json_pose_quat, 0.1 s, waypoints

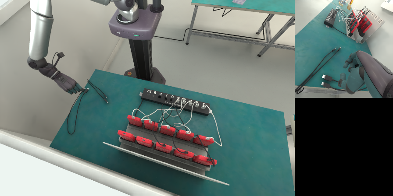R 521 -175 75, -8 11 -99, 31 95 8, 6, tips 18 31 107, 18 62 108, 7 43 74, -10 40 67, -22 39 60. Base. Camera 796 372 754, -42 -18 -89, -28 96 -6
{"arm": {"position": [0.521, -0.175, 0.075], "rotation": [0.047, -0.155, -0.986, -0.046], "gripper": 0.006, "thumb": [0.018, 0.031, 0.107], "index": [0.018, 0.062, 0.108], "middle": [0.007, 0.043, 0.074], "ring": [-0.010, 0.040, 0.067], "little": [-0.022, 0.039, 0.060]}, "base": [0.000, 0.000, 0.000]}

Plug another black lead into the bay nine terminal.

{"arm": {"position": [0.529, -0.200, 0.051], "rotation": [0.016, -0.096, -0.994, -0.043], "middle": [0.006, 0.043, 0.073], "ring": [-0.010, 0.041, 0.066], "little": [-0.022, 0.040, 0.060]}}
